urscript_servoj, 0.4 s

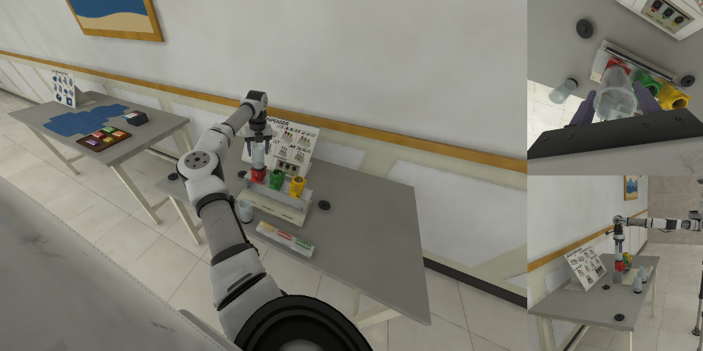R joints -62 97 88 59 85 95 146, 796 352 259, 0 0 -100, 60 -80 0, 64. Torso joints 675. Base. Head 27 44. Camera 243 38 721, 64 33 -69, 46 -89 0
servoj([-1.0785, 1.6851, 1.5364, 1.0217, 1.4912, 1.6589, 2.5444])
rq_move(106)
set_torso([0.675])
set_base([0.000, 0.000, 0.0000])
set_head([0.4788, 0.7605])

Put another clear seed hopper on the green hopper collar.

servoj([-1.0775, 1.6917, 1.5330, 1.0188, 1.4877, 1.6651, 2.5518])
rq_move(88)
